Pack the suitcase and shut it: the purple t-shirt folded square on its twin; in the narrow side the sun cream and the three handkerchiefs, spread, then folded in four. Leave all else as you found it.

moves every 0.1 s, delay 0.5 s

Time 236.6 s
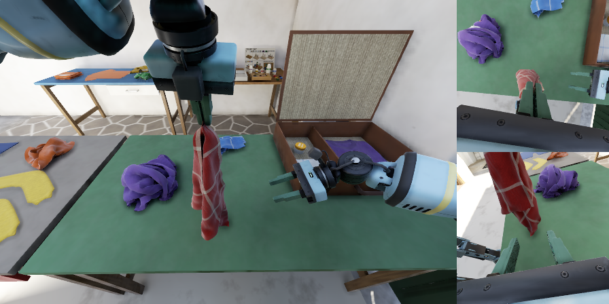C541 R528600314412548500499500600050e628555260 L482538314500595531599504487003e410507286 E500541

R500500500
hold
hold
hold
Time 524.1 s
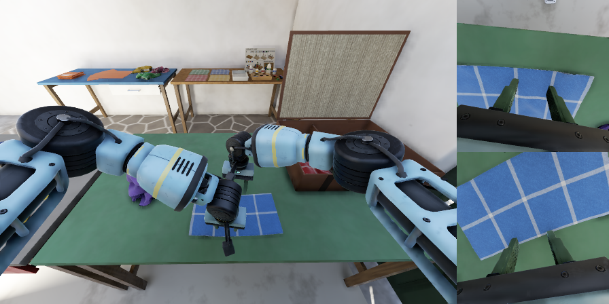C541 R503632337500599483401502511050e560553300 L494632302500599514401498511051e425541299 E500541

hold
R500504500 L501504501
R500510500 L503510503
R500516499 L504514504
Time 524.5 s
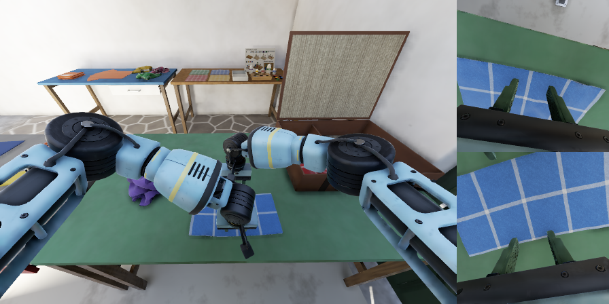C541 R502633336500598482400500499050e558554299 L499633302500599516400500499051e432544300 E500541

R501518500 L504516504
R501516500 L503515503
R500515500 L502514500
R500512500 L500512500
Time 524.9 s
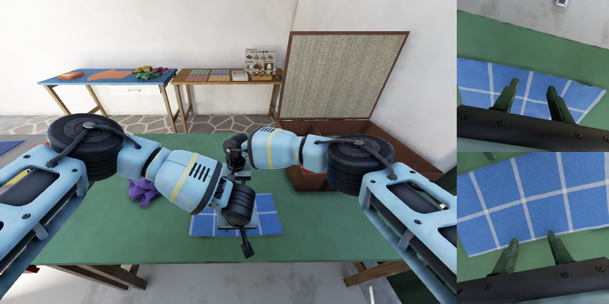C541 R502635336500598483400500499050e558555300 L500635303500599516400500499051e433544300 E500541

R500510500 L500510500
R500506500 L500506500
L500505500500500500497
L500505500500500500490
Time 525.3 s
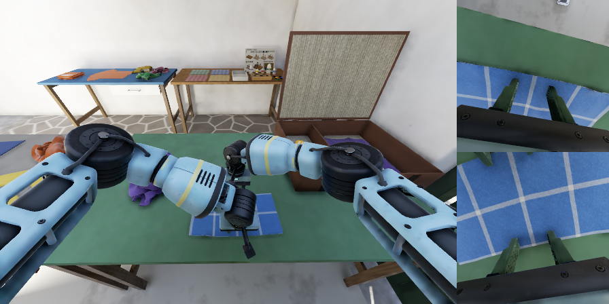C541 R502642336500598482400500499050e556559299 L501641304500599515400500499051e435549299 E500541

hold
L500505500500500499509
hold
hold
